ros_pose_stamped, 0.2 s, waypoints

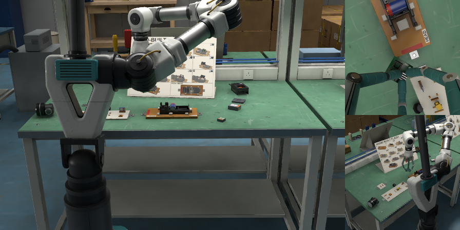R 406 -156 911, 1 2 -100, -65 76 1, 9, tips 0 -8 199, 11 6 199, -11 5 200. Base. Camera -1201 -416 1398, 93 8 -35, 8 -100 -2
pose: {position: {x: 0.4061, y: -0.1560, z: 0.9106}, orientation: {x: -0.349, y: 0.937, z: 0.006, w: 0.006}}
gripper: {position: 0.0093}
thumb: {thumb_x: 0.0000, thumb_y: -0.0080, thumb_z: 0.1987}
index: {index_x: 0.0115, index_y: 0.0065, index_z: 0.1992}
middle: {middle_x: -0.0107, middle_y: 0.0053, middle_z: 0.1996}
base: {forward: 0.0000, left: 0.0000, turn_left: 0.000}

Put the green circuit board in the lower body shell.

pose: {position: {x: 0.3829, y: -0.2818, z: 0.9024}, orientation: {x: -0.077, y: 0.997, z: 0.002, w: 0.002}}
gripper: {position: 0.0000}
thumb: {thumb_x: 0.0000, thumb_y: -0.0022, thumb_z: 0.1968}
index: {index_x: -0.0002, index_y: 0.0019, index_z: 0.1952}
middle: {middle_x: 0.0011, middle_y: -0.0003, middle_z: 0.1955}
base: {forward: 0.0000, left: 0.0004, turn_left: 0.000}
